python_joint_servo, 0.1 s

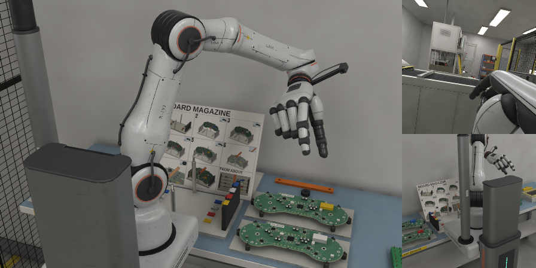R joints 38 14 101 -118 157 93, 217 -397 383, -53 -38 -76, -85 25 47, 74, tips 21 1 177, 22 130 178, 9 62 106, -14 57 94, -30 55 85. Torso joints 557. Base. Camera -781 -486 920, 83 32 -45, 35 -94 -1
arm.servo_j([0.657, 0.250, 1.767, -2.067, 2.744, 1.631])
arm.gripper.move(0.074)
arm.move_thumb(0.021, 0.001, 0.177)
arm.move_index(0.022, 0.130, 0.178)
arm.move_middle(0.009, 0.062, 0.106)
arm.move_ring(-0.014, 0.057, 0.094)
arm.move_little(-0.030, 0.055, 0.085)
torso.move(0.557)
base.move(0.000, 0.000, 0.000)

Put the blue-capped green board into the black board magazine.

arm.servo_j([0.546, 0.206, 1.844, -1.995, 2.733, 1.637])
arm.gripper.move(0.057)
arm.move_thumb(0.021, 0.013, 0.177)
arm.move_index(0.022, 0.118, 0.178)
arm.move_little(-0.030, 0.055, 0.084)
